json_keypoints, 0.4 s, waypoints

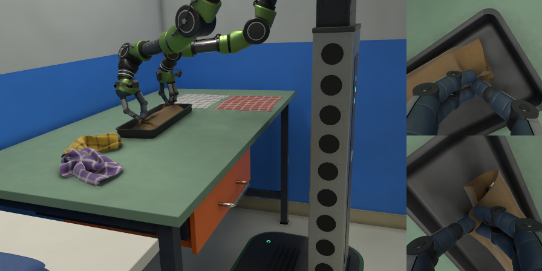R 594 -125 863, -4 0 -100, -95 32 4, 0, tips 0 -7 143, 12 8 145, -12 8 145. L 567 144 866, -36 -2 -93, 46 86 -20, 0, tips 0 5 145, 12 -5 147, -12 -6 146. Base. Camera -269 1350 1204, 41 -87 -28, -91 -42 -5
{"right": {"points": [598.6, -124.7, 983.3, 603.4, -128.4, 863.1, 584.5, -122.0, 863.8], "thumb": [0.0, -6.9, 143.4], "index": [11.5, 8.2, 144.9], "middle": [-11.5, 7.6, 145.1]}, "left": {"points": [610.6, 147.1, 977.3, 571.5, 153.1, 863.6, 562.2, 135.8, 867.6], "thumb": [0.0, 5.1, 145.2], "index": [11.5, -5.4, 146.9], "middle": [-11.5, -5.9, 145.8]}, "base": [0.0, 0.0, 0.000]}

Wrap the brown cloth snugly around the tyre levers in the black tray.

{"right": {"points": [600.3, -125.4, 975.5, 609.5, -128.9, 855.5, 590.4, -122.9, 855.5], "thumb": [0.0, 3.2, 138.7], "index": [11.5, 0.0, 141.5], "middle": [-11.5, -0.3, 141.8]}, "left": {"points": [616.2, 146.8, 968.7, 579.4, 152.7, 854.2, 569.6, 135.8, 858.2], "thumb": [0.0, -10.0, 137.1], "index": [11.5, 7.7, 140.2], "middle": [-11.5, 4.4, 140.8]}}
